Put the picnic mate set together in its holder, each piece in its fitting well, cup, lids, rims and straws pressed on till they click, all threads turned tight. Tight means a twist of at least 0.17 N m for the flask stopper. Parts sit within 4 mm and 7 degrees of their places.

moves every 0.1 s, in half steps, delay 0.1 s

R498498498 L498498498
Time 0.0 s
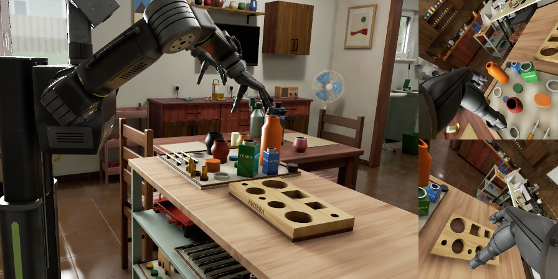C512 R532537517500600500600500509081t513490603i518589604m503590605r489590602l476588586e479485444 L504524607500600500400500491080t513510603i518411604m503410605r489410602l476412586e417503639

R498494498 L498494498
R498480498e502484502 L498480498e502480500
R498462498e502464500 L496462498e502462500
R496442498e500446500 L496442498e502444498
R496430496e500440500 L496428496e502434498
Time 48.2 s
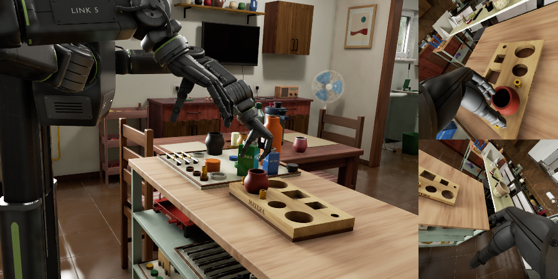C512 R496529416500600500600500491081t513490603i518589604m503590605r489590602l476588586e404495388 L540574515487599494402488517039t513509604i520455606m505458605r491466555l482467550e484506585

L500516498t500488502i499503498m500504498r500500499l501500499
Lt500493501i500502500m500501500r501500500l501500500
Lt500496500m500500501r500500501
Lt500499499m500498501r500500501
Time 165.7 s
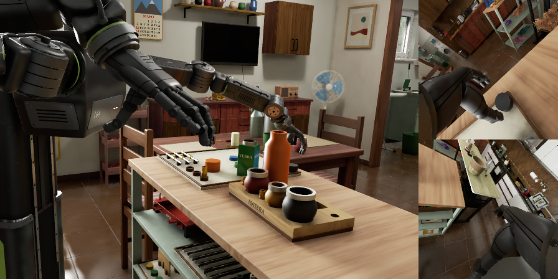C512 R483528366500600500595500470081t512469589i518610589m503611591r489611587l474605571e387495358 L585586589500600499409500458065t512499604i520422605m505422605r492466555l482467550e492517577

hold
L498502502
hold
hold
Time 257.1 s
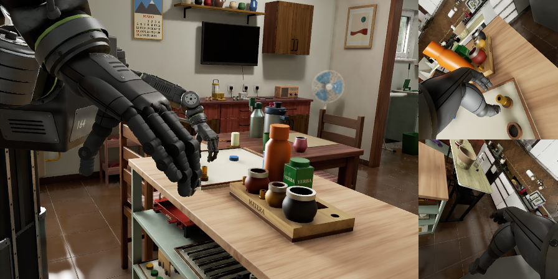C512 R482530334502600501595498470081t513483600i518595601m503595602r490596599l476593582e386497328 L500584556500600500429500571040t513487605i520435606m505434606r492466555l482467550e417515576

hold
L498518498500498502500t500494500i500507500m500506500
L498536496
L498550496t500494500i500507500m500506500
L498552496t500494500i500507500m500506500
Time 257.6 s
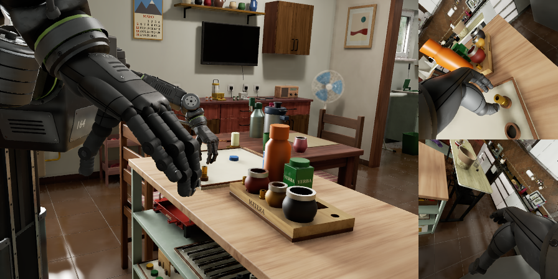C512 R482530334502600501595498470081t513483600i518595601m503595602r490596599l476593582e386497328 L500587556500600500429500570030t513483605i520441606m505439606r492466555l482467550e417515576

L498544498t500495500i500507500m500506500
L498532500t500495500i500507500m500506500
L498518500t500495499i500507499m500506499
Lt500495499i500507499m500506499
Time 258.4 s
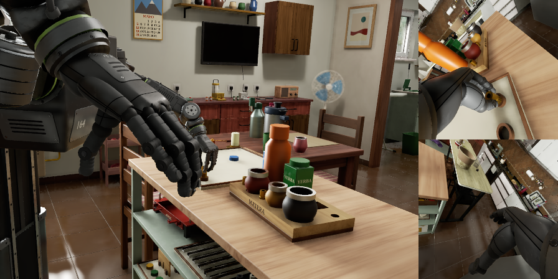C512 R482530334502600501595498470081t513483600i518595601m503595602r490596599l476593582e386497327 L500594556499600500429500570013t512476605i521452606m506449606r492466555l482467550e421515576

L500502500500502500500t502485495i499506497m499505497
L500496500t502487496i499507498r500500497l500500498
L500478500i499508498m500506498l500500498
L500458494r500500498
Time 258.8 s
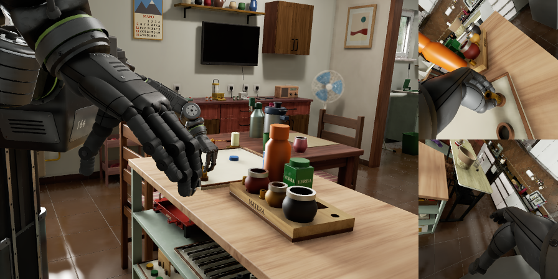C512 R482530334502600501595498470081t513483600i518595601m503595602r490596599l476593582e386497328 L500594556499600500430499571011t513474604i520451606m505449605r492466553l482467548e421515576

L508438471r500500498l501500498e482492499
L517428441e494492500
L529430408500498500500r500500498l500500498
L542438383
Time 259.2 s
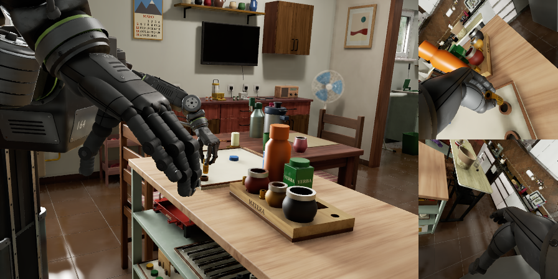C512 R482530334502600501595498470081t513483600i518595601m503595602r490596599l476593582e386497327 L501586551499600500430499571011t513474604i521452606m505449605r492466551l483467546e419514576

L553448368r500500498l500500498
L561454362498496500500
L567458363
L573460365498496498500r500499499l500499499
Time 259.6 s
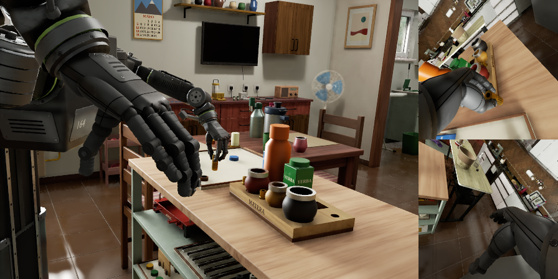C512 R482530334502600501595498470081t513483600i518595601m503595602r490596599l476593582e386497327 L509578532499600501429499570011t513474604i521452606m505449605r492466549l482467544e428512577

L581462370498496498500
L586462375498496498500
L594462379
L600464384498496498500r500499499l500499499e648486452
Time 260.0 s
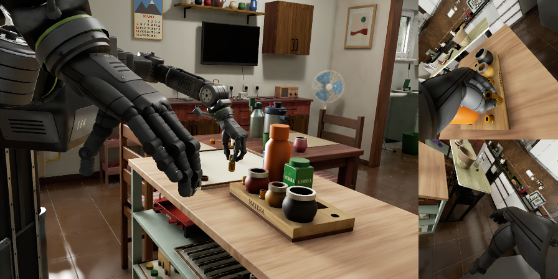C512 R482530334502600501595498470081t513483600i518595601m503595602r490596599l476593582e386497328 L522572512499600500428499569011t513474604i521452606m505449605r492466548l482466543e448511576

L607466390500496498500e645482439
L613466397500494498500e638478427
L618470403e631478418
L624470410
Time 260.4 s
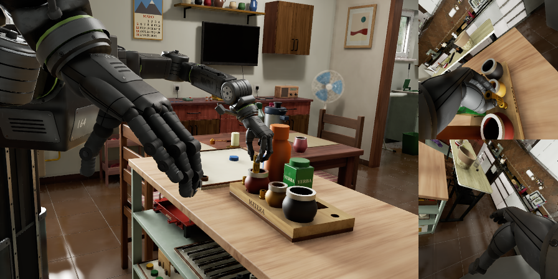C512 R483530334502600501595498470081t513483600i518595601m503595602r490596599l476593582e386496328 L538567496499600500426499568011t513474604i521452606m505449605r492465547l482465542e470509567

L629474418500496498500
L634478425498496498500
L638486433498494498500
L641496439
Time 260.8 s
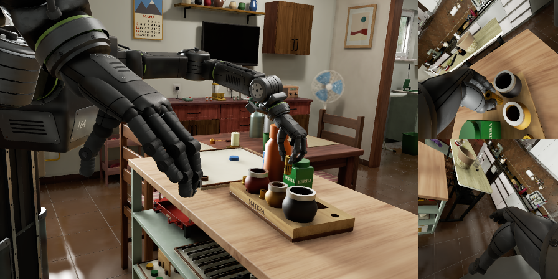C512 R482530334502600501595498470081t513483600i518595601m503595602r490596599l476593582e386497328 L558564482499600500425499566011t513474604i521452606m505449605r492465547l482465542e488507553

L641516447500496498500e583522372
L632540456500496498500
L605572470i497508497r499499499
L572596484
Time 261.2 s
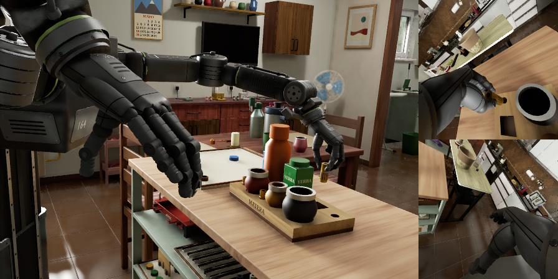C512 R482530334502600501595498469081t513483600i518595601m503595602r490596599l476593582e385497328 L579566474499600500424499565011t513474604i521452606m505449605r492465547l482465542e501510535

L539602495
L518592501
L505566506
L502540506
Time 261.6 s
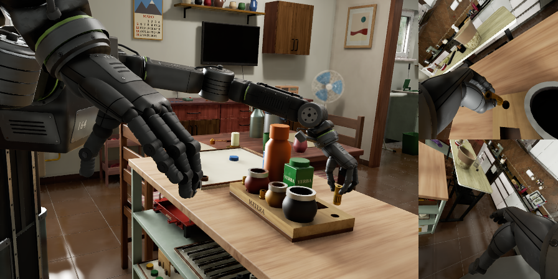C512 R482530334502600501595498470081t513483600i518595601m503595602r490596599l476593582e385497328 L586581471499600500424499565011t513474604i519452606m505449605r491464547l482465542e505519522

L500520506
hold
L498502504
hold
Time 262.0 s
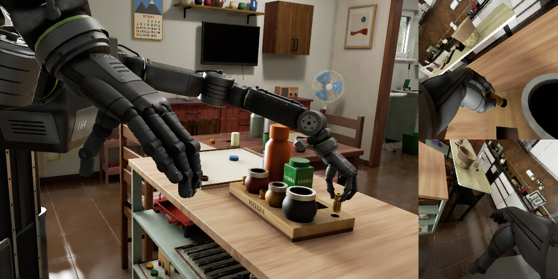C512 R482530334502600501595498470081t513483600i518595601m503595602r490596599l476593582e385497328 L586585472500600500423500564011t513474604i519452606m505449605r491464547l482465542e505522521

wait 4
L496498504
hold
hold
hold
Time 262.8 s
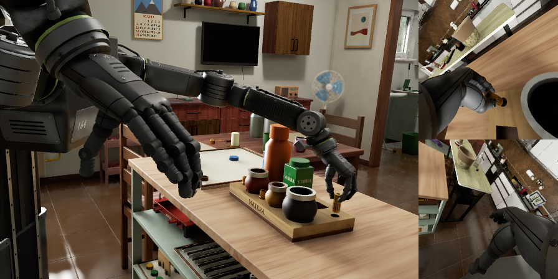C512 R482530334502600501595498470081t513483600i518595601m503595602r490596599l476593582e385497328 L586585472500600500423500564011t513474604i519452606m505449605r491464547l482465542e505522521

Lt501489497
hold
L498498502
hold
L498502502498500500500
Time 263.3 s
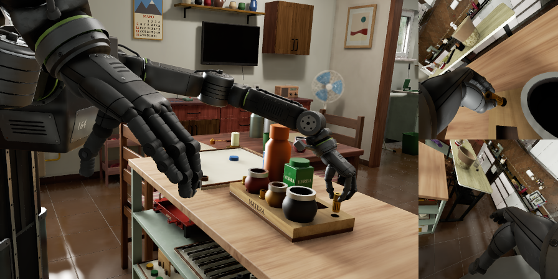C512 R482530334502600501595498470081t513483600i518595601m503595602r490596599l476593582e385497328 L586585472500600500423500564011t512475604i519452606m505449605r491464547l482465542e505522522

L496508502494500498500
L496510502
L496510504492500497500
L496510502
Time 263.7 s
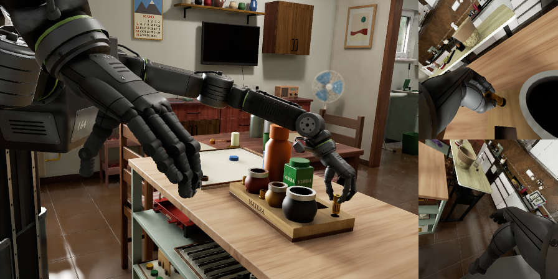C512 R482530334502600501595498470081t513483600i518595601m503595602r490596599l476593582e385497328 L586586472500600498423502564011t512475604i519452606m505449605r491464547l482465542e505523522

L496510502
L498510502
L498510502
L498510502
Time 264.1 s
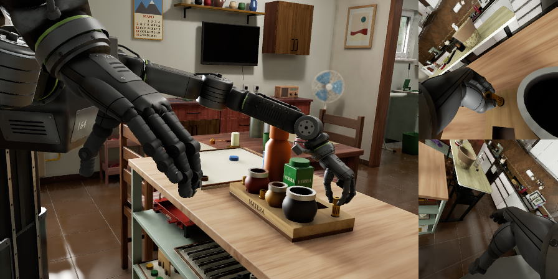C512 R482530334502600501595498470081t513483600i518595601m503595602r490596599l476593582e385497328 L586588472501600496423503564011t512475604i519452606m505449605r491464547l482465542e504525522

L498510502
L498510502
L498510502
L498512502
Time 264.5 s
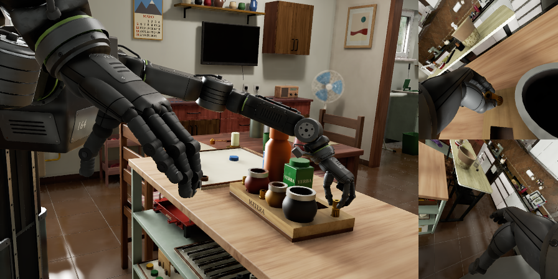C512 R482530334502600501595498470081t513483600i518595601m503595602r490596599l476593582e385497328 L586590472501600496423503564011t512475604i519452606m505449605r491464547l482465542e504526522

L496514502
L496516502
L498516502
L498514502
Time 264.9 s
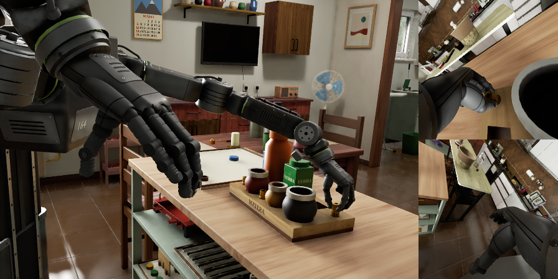C512 R482530334502600501595498470081t513483600i518595601m503595602r490596599l476593582e385497328 L586592472501600496423503564011t512475604i519452606m505449605r491464547l482465542e504527521

L498510502
L498510502
L498508502
L498506502t500488497i499508497
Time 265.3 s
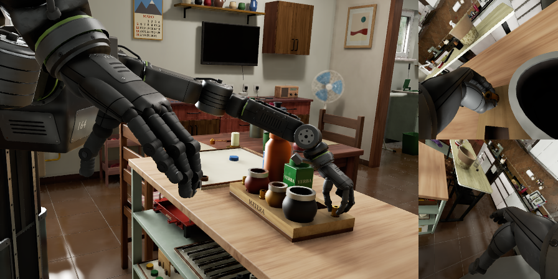C512 R482530334502600501595498470081t513483600i518595601m503595602r490596599l476593582e385497328 L586594472501600496423503564011t512475604i519452606m505449605r491464547l482465542e504529520

hold
hold
hold
Lt501491498i499505498m500504499
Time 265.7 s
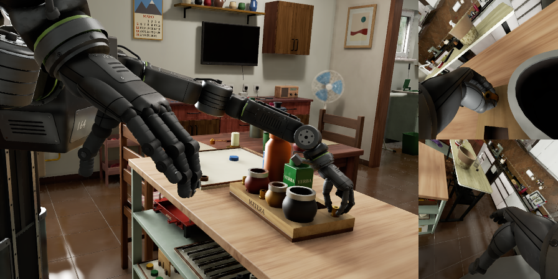C512 R482530334502600501595498470081t513483600i518595601m503595602r490596599l476593582e385497328 L586594472501600496423503564011t511474604i520452605m505449605r491464547l482465542e504529520

L498500502t500497499i500502499m500501499
Lt500501500i500499500m500499500
L496496502500502500500t500501500i500499500m500499500
L496480502t500502500i499498500m500498500e504482504
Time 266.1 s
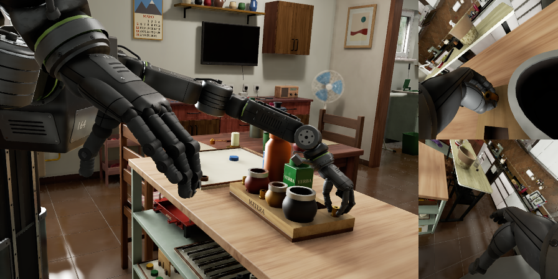C512 R482530334502600501595498470081t513483600i518595601m503595602r490596599l476593582e385497328 L586594472501600496423503564013t511476604i520451606m505448605r491464547l482465542e504529520

L498458504t500502500i500497500m500498500
L501424510t500506500i500492500m500494500r500501501l500500501
L504400522500498500500t501510500i500486500m500489500l500501503
L514398553500494500500t501515500i500482500m500485500r500500504l501503504
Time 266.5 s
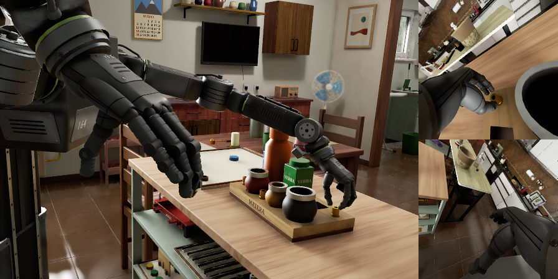C512 R482530334502600501595498470081t513483600i518595601m503595602r490596599l476593582e385497328 L586586473501600496424503565026t511481604i520444606m505442605r491465547l481465543e504523523

L521410586500490500500t501517500i500482500m500483500r500501503l500501504
L527430617500488500500t501511500r500501506
L527448637500486500500l500500501
L522462646502484500500r500500503l501500501e489484535
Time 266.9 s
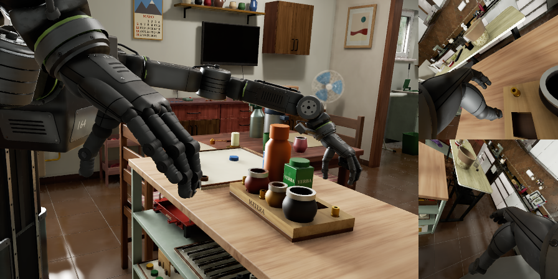C512 R482530334502600501595498470081t513483600i518595601m503595602r490596599l476593582e385497328 L590574488501600496420503560057t513496605i520426606m505426605r491466553l481466547e503519529

L518470650502484500500r500500502l501500501
L510474651502484500500l500500501
L502476653502484500500l500500501
L492480652502482500500r500500501l500500501
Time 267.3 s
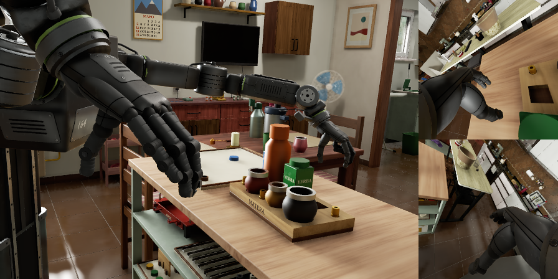C512 R482530334502600501595498470081t513483600i518595601m503595602r490596599l476593582e385497328 L593570507501600497416503554058t513497605i520426606m505425605r491466555l482467548e501517533

L482482653502482502500
L472484652502482502500l500500501
L464486650502482502500e468490552
L454488647502482500500e457488563
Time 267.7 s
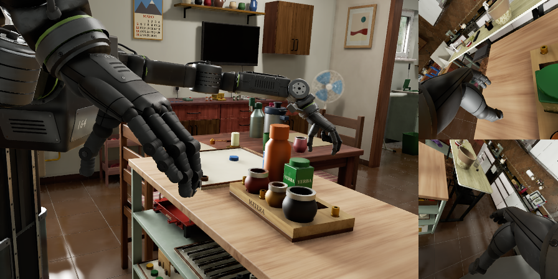C512 R482530334502600501595498470081t513483600i518595601m503595602r490596599l476593582e385497328 L591567530501600498412502547058t513497605i520426606m505425605r491466555l482467549e497517540

L446488642502482500500l501500501
L437488639502484500500
L429490637502484502500
L421492630502484502500
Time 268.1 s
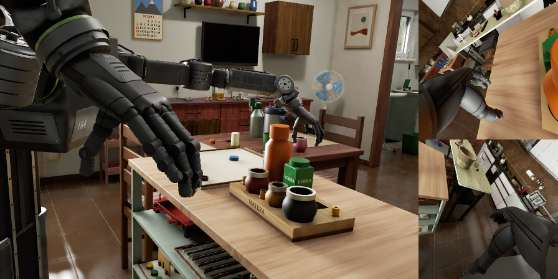C512 R482530334502600501595498470081t513483600i518595601m503595602r490596599l476593582e385497328 L582566555501600499407501537058t513497605i520426606m505425605r491466556l482467550e488515553

L415494628502484502500
L410498619502484500500
L413504609500486500500
L427518584500488500500
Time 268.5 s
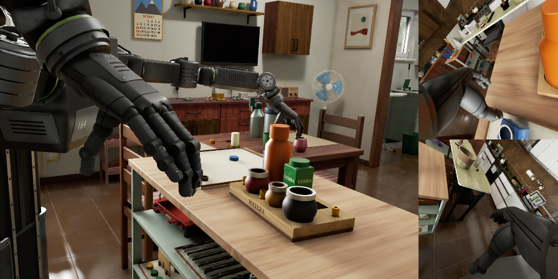C512 R482530334502600501595498470081t513483600i518595601m503595602r490596599l476593582e385497328 L571565572500600500405500530058t513497605i520426606m505425605r491466556l482467550e479514561

L445530558
L467528533
L481520516
L491510507
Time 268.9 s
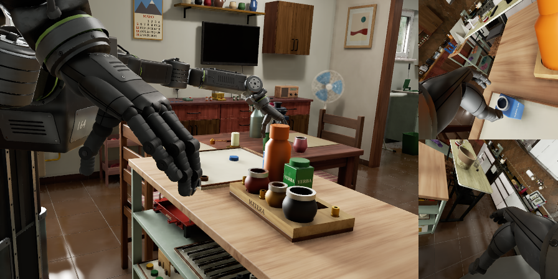C512 R482530334502600501595498470081t513483600i518595601m503595602r490596599l476593582e386497327 L562569581500600500404500526058t513497605i520426606m505425605r491466556l482467550e471515566

hold
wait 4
L498498498
L498498496
hold
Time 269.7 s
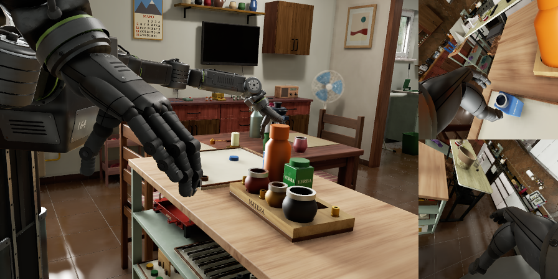C512 R483530334502600501595498470081t513483600i518595601m503595602r490596599l476593582e386497328 L562570582500600500403500526058t513497605i520426606m505425605r491466556l482467550e471516567

L498498498500498500500
hold
hold
hold
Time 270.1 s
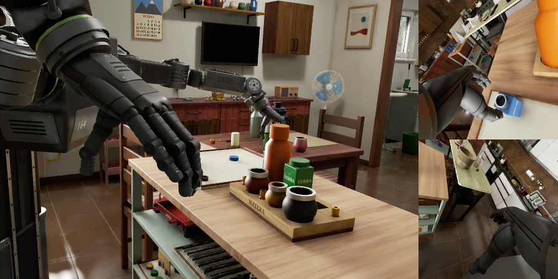C512 R482530334502600501595498470081t513483600i518595601m503595602r490596599l476593582e386497328 L562570581500600500403500525058t513497605i520426606m505425605r491466556l482467550e471516567

hold
L496516500t500495500i500504500m500505500
L496536500
L496550500t500495500i500504500m500505500
L496552500t500496500i500504500m500505500e509512491
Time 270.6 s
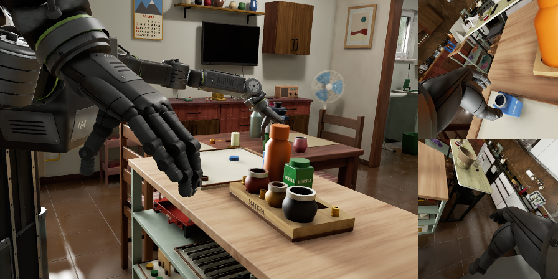C512 R482530334502600501595498470081t513483600i518595601m503595602r490596599l476593582e386497328 L562572581500600500403500525052t513494605i520429606m505429605r491466556l482467550e471516567

L498542502502500500500t500496500i500505500m500505500
L496530502t500496500m500505500
L498518500t500496500i500505500m500505500
L498508500500502500500t500496500i500505500m500505500
